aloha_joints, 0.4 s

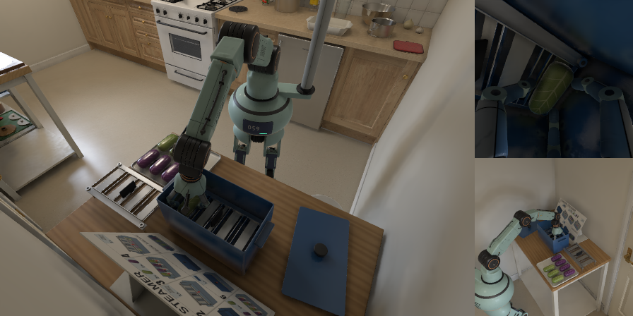R joints 11 49 65 -13 63 108, 596 -178 89, -9 -20 -97, -38 -90 22, 64, tips 0 -40 147, 35 20 146, -34 20 147. Torso joints 303. Base. Camera 1013 41 750, -68 -10 -72, -15 99 0
[0.200, 0.860, 1.136, -0.224, 1.102, 1.878, 0.45, 0.000, -0.040, 0.147, 0.035, 0.020, 0.146, -0.034, 0.020, 0.147, 0.303, 0.000, 0.000, 0.000]

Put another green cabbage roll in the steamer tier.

[0.191, 0.798, 1.086, -0.214, 1.214, 1.860, 0.46, 0.000, -0.041, 0.147, 0.036, 0.021, 0.146, -0.035, 0.021, 0.147, 0.303, 0.000, 0.000, 0.000]
